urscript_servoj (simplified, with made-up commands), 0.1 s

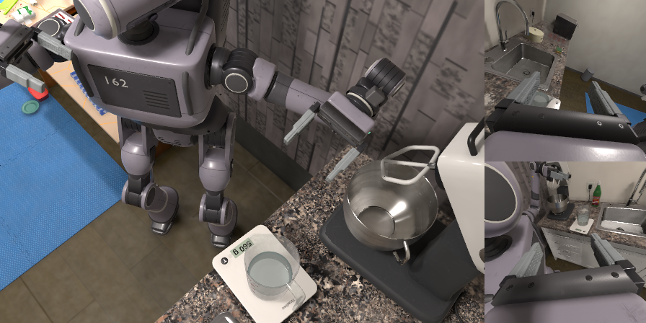R joints 80 40 -14 128 -64 80 12, 265 -99 395, 12 92 -37, 99 -10 6, 94. L joints 9 72 58 105 -68 89 -1, 350 455 381, 80 -52 -28, -48 -85 20, 94. Torso joints 380. Camera 803 432 1061, -52 -12 -85, -23 97 0
right: servoj([1.3894, 0.7012, -0.2507, 2.2258, -1.1096, 1.3900, 0.2011])
right: rq_move(0)
left: servoj([0.1640, 1.2484, 1.0093, 1.8272, -1.1892, 1.5480, -0.0104])
left: rq_move(0)
set_torso([0.380])

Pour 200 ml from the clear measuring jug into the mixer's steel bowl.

left: servoj([0.2543, 1.2400, 0.8885, 1.8197, -1.2255, 1.5643, 0.0536])
